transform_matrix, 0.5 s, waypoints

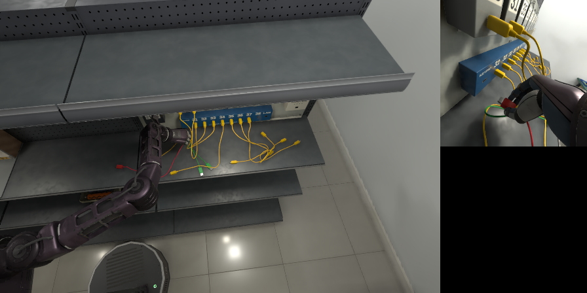R 453 -623 1138, 30 -6 -95, -14 -99 2, 13, tips 13 28 104, 18 54 105, 3 53 106, -10 47 102, -23 48 91. Base. Camera -126 -645 2001, 48 -13 -87, -28 -96 -1
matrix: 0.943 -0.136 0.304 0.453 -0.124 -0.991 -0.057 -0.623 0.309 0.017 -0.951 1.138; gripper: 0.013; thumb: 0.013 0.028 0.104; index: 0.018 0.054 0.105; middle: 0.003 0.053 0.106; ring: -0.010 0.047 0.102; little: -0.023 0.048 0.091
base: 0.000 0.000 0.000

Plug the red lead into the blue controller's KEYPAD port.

matrix: 0.932 -0.167 0.323 0.452 -0.162 -0.986 -0.041 -0.644 0.325 -0.014 -0.945 1.140; gripper: 0.000; thumb: 0.014 0.042 0.099; index: 0.017 0.045 0.103; middle: 0.003 0.047 0.104; ring: -0.010 0.046 0.102
base: 0.000 0.000 0.001
